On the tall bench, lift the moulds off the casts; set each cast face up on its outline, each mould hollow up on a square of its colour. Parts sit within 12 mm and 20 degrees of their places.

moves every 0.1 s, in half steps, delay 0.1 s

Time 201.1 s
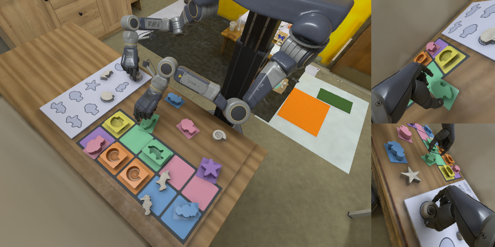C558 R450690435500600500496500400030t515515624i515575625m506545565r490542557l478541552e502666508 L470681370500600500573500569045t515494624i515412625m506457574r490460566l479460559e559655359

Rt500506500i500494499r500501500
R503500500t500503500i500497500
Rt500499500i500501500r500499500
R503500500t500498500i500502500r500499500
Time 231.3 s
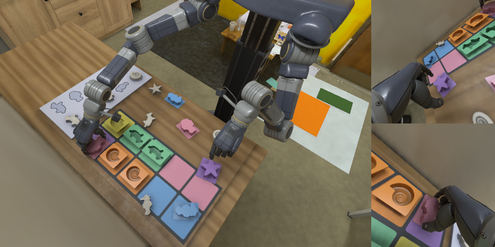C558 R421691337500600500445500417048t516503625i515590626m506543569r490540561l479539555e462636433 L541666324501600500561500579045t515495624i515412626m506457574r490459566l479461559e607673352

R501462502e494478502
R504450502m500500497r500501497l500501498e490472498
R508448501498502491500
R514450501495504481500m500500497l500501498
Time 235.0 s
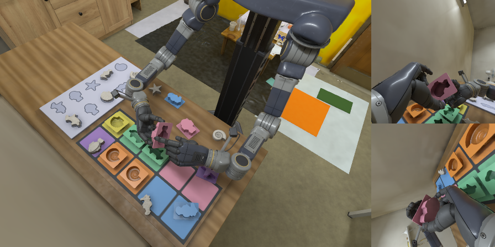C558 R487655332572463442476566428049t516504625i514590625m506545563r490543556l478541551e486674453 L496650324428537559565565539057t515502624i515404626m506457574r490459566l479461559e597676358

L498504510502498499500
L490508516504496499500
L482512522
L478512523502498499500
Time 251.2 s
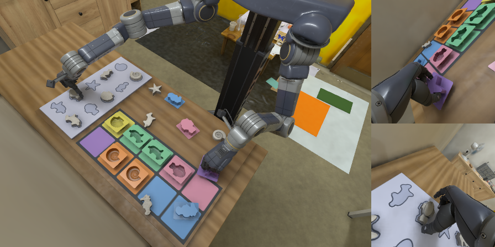C558 R384682402500600499416501554058t515497624i515596625m506544574r490540566l478539560e455628452 L536682317500600501581499559022t515479624i515429625m507456566r490459558l479459553e613676357

R535460482476484496500 L486458501525486505500m500499498r499499498l500499498
R547468475471482495500 L478466502531482506500
R559476468469480494500 L474474503532480508500
R567482461469478494500e508524545 L470480504533480509500m500499499r500498499
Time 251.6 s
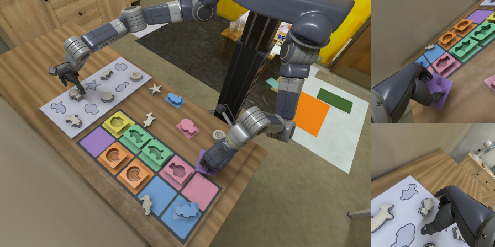C558 R392674396504598481410512542063t515494624i515600625m506544574r490540566l478539560e455632464 L531673318495598520573490568022t515480624i514429625m507455563r490458556l478458551e607671349

R568484460468478495500 L470484504533480509500
R568484460468480495500 L471484505530478509500
R568484460469480494500 L471484505530478509500
R568486460469478494500e516534523 L471484505532480508500
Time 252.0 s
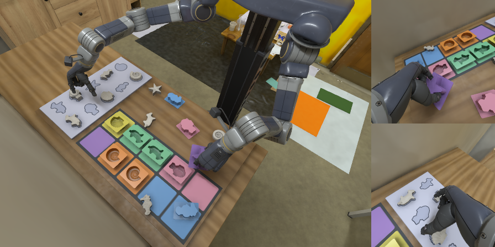C558 R407670386512591460405523523063t515494624i515599625m506544574r490540566l478539560e458639472 L524670319483589542563477574023t515480624i514429625m506455562r490457555l478458551e601668346

R568486460468478495500e519536521 L471484505532480508500
R567486459468478495500e521538516 L471486505532480508500
R567486459469480494500 L471486505532480508500
R567486459469480494500 L469486507532480508500
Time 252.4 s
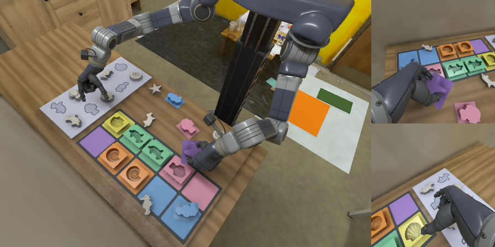C558 R422667377523579443404529501063t515494624i515599625m506544574r490540566l478539560e462647476 L517666321471576559553461576023t515480624i514429625m506455562r490457555l478458551e596666345

R568486457469478494500 L469484507530480509500
R567488459468478495500e527540501 L472484507530480509500
R567488459468478495500e527538501 L472484507533480509500
R567488459468480495500e529538495 L471486508533478509500
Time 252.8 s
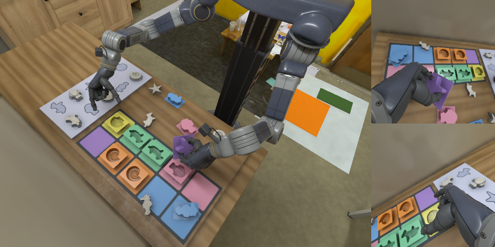C558 R436664367536563431407531479063t515494624i515599625m506544574r490540566l478539560e468656477 L509662323457558569545447572023t515480624i514429625m506455562r490457555l478458551e592666346

R567486456469480494500e528538490 L472486510532480508500
R567488456469478494500e527536486 L472486510532480508500
R567488456468478495500e529536485 L471486508532480508500
R566488457468480495500 L469486510532480508500
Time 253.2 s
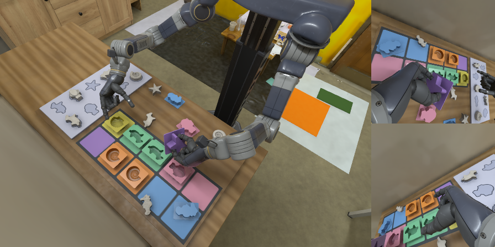C558 R451661357550544425414527458063t515494624i515599625m506544574r490540566l478539560e475664474 L502658325443537574537432563023t515479624i514429625m506455562r490457555l478458551e588667348

R568488457468480495500 L470486511530480509500
R567488456469480494500 L473488511532480508500t500485497
R567486456469478494500 L475488510532478508500
R564488456468478495500e520518468 L476490509530480509500
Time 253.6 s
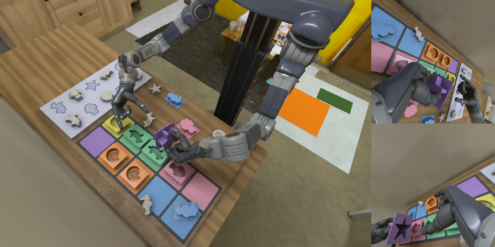C558 R466657347563524426423518439063t515494624i515599625m506544574r490540566l478539560e481671468 L494655327431516570533420550023t515479624i514429625m506455562r490457555l478458551e586669352

R560490459468480495500 L483492508526484507500
R552492466471480495500 L491494505522488505500
R540492473475484497500 L497496503513492503500
R527494483479488496500
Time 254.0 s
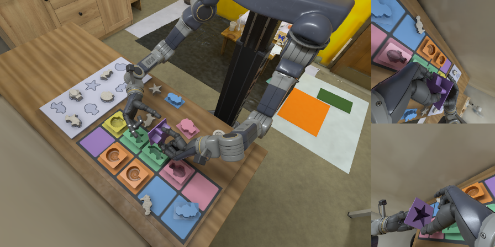C558 R478655338575505434434505425063t515494624i515599625m506544574r490540566l478539560e486675461 L490653328423500563532413538023t515479624i514429625m506455562r490457555l478458551e585671355

R515496493487492497500 L503498503
hold
hold
hold
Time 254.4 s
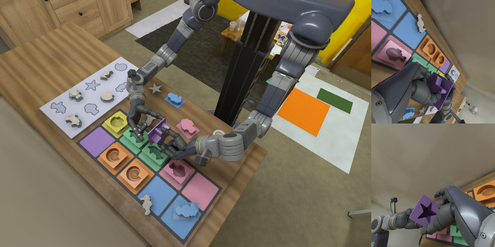C558 R481654337578499437437500422063t515494624i515599625m506544574r490540566l478539560e488676459 L490653328422500563531413538023t515479624i514429625m506455562r490457555l478458551e585671355

hold
hold
R503500500
hold
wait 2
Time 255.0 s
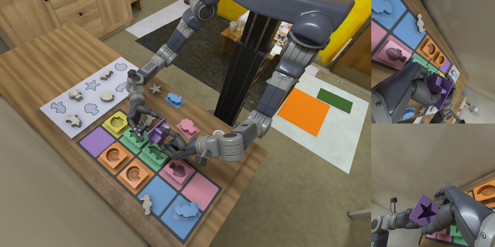C558 R481654337578499437437500422063t515494624i515599625m506544574r490540566l478539560e488676459 L490653328422500563531413538023t515479624i514429625m506455562r490457555l478458551e585671355

R510500497503500500500t500496499i500504499
R518500491507500499500
R526498484
R530498480502500499500t500499500
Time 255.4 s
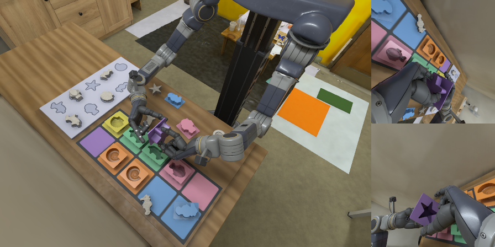C558 R484654334578501437437503422068t515490623i515603624m506544574r490540566l478539560e487675458 L490653328422500563531413538023t515479624i514429625m506455562r490457555l478458551e585671355

R526498484
R517498489t500508501i500492501
R509498495t500515501i500484501
R506500498t500514500
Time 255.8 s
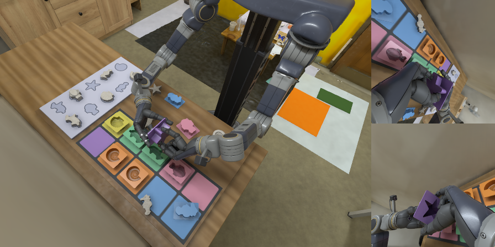C558 R488654331578501437437504422056t515498625i515594626m506544574r490540566l478539560e487675456 L490653328422500563531413538023t515479624i514429625m506455562r490457555l478458551e585671355

Rt500508500i500489500
Rt500503501i500498501l500500499
Rt500508501i500492501m500500497r500500498l500500497 L501498502
Rt500515501i501487501r500500497l501500497
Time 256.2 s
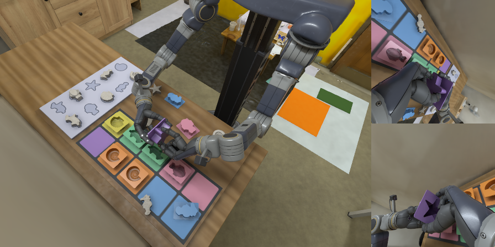C558 R488655331578501437437503422052t515500624i515591626m506544573r490540565l478539559e487675456 L490653328422500563531413538023t514479624i514429625m506455562r490457555l478458551e585671355

Rt500514501m500500497
Rt500516500i501485500m500500497r500500497l501501498
Rm500500497r500500497l501501498 Lt501489498i502511498
R500498503m500500497l500500498 L500498503t500496499i500504499e505498493
